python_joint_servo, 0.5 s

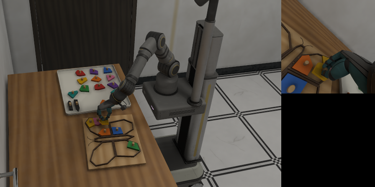R joints -27 27 16 94 -53 51 90, 491 262 869, 0 0 -100, 95 -30 0, 5, tips 12 28 104, 20 46 105, 6 47 105. Torso joints 446. Base. Camera 794 1642 2053, -27 -76 -59, -96 29 6
arm.servo_j([-0.480, 0.474, 0.287, 1.648, -0.922, 0.889, 1.575])
arm.gripper.move(0.005)
arm.move_thumb(0.012, 0.028, 0.104)
arm.move_index(0.020, 0.046, 0.105)
arm.move_middle(0.006, 0.047, 0.105)
torso.move(0.446)
base.move(0.000, 0.000, 0.000)

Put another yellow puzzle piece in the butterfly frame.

arm.servo_j([-0.494, 0.502, 0.278, 1.652, -0.971, 0.877, 1.547])
arm.gripper.move(0.000)
arm.move_thumb(0.013, 0.033, 0.103)
arm.move_index(0.019, 0.043, 0.104)
arm.move_middle(0.006, 0.045, 0.104)
